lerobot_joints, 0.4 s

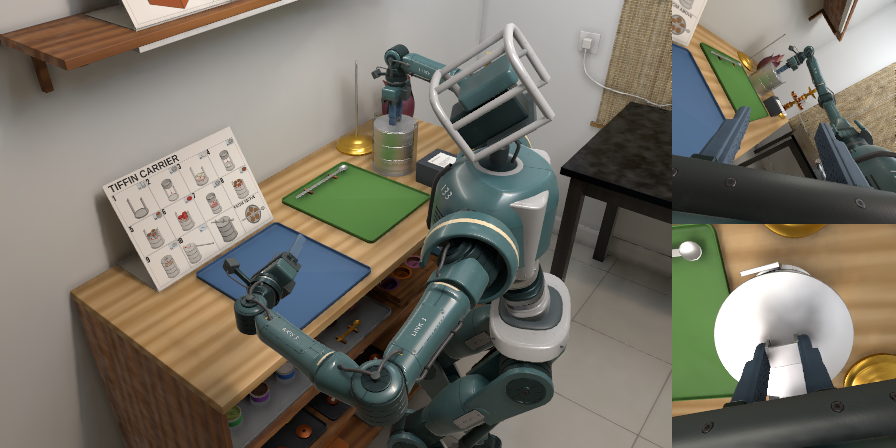R joints 111 81 -101 64 -91 100 -3, 390 -641 173, 0 0 -100, -25 -97 0, 30. L joints 50 71 -54 101 -12 62 -45, 429 194 246, 3 -100 0, -70 -2 71, 68. Torso joints 328. Base. Camera -11 1172 1050, 26 -78 -57, -95 -30 -3
{"right_j1.pos": 110.5, "right_j2.pos": 81.1, "right_j3.pos": -101.4, "right_j4.pos": 63.9, "right_j5.pos": -91.2, "right_j6.pos": 99.6, "right_j7.pos": -3.3, "right_grip.pos": 27, "left_j1.pos": 50.3, "left_j2.pos": 71.2, "left_j3.pos": -54.2, "left_j4.pos": 101.4, "left_j5.pos": -12.0, "left_j6.pos": 62.1, "left_j7.pos": -44.6, "left_grip.pos": 61, "t1.pos": 328.0, "forward.pos": 0.0, "left.pos": 0.0, "turn_left.pos": 0.0}

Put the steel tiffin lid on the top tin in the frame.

{"right_j1.pos": 110.1, "right_j2.pos": 81.2, "right_j3.pos": -101.4, "right_j4.pos": 64.1, "right_j5.pos": -90.9, "right_j6.pos": 99.0, "right_j7.pos": -3.3, "right_grip.pos": 40, "left_j1.pos": 50.4, "left_j2.pos": 71.2, "left_j3.pos": -54.2, "left_j4.pos": 101.4, "left_j5.pos": -12.1, "left_j6.pos": 62.1, "left_j7.pos": -44.5, "left_grip.pos": 61, "t1.pos": 327.9, "forward.pos": 0.0, "left.pos": 0.0, "turn_left.pos": 0.0}
